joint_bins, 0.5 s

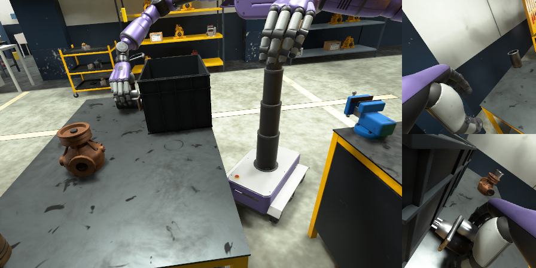R joints 66 72 -97 75 138 -34 -67, 710 -688 993, 0 10 -99, 79 61 6, 111, tips 26 15 218, 37 152 220, 7 152 219, -22 154 213, -48 154 192. L joints 62 50 -62 131 22 -92 83, 761 288 1349, 38 -6 -92, -90 -27 -35, 90, tips 27 -24 218, 37 -140 219, 7 -140 220, -22 -141 213, -48 -145 192. Torso joints 765. Camera 1525 625 1539, -65 -57 -50, -63 78 -7

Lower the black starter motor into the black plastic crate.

117 119 129 116 140 131 114 177 128 128 128 128 128 128 128 128 128 128 128 128 128 128 128 128 128 128 128 128 128 128 136 128 128 128 128 128 128 128 128 128 128 128 128 128 128 128 129
